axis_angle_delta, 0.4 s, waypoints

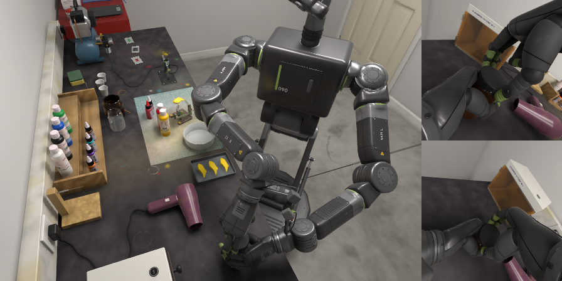R 644 19 112, 0 1 -100, 99 -13 0, 55, tips 15 12 124, 24 81 126, 6 82 125, -10 43 56, -22 42 51. L 644 -17 53, -5 -94 -34, -100 6 -4, 21, tips 15 -26 123, 20 -64 124, 4 -60 123, -13 -64 121, -27 -75 109. Camera 998 96 856, -63 -30 -72, -44 90 1

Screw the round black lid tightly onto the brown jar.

right position: 0.0 0.0 -0.1; rotation: -0.01 0.00 -1.00 36.5; gripper: 4.1; thumb: 0.2 3.4 -0.8; index: -0.2 -1.7 -0.2; middle: 0.0 -1.7 -0.4; ring: 0.0 -0.1 0.0; little: 0.1 -0.1 0.1
left position: 0.2 0.2 -0.1; rotation: 0.41 0.14 0.90 0.4; gripper: 0.5; thumb: 0.3 -2.8 -0.9; index: 0.0 1.0 -0.3; middle: 0.0 0.0 0.0; ring: 0.0 0.3 -0.1; little: 0.0 0.3 0.0
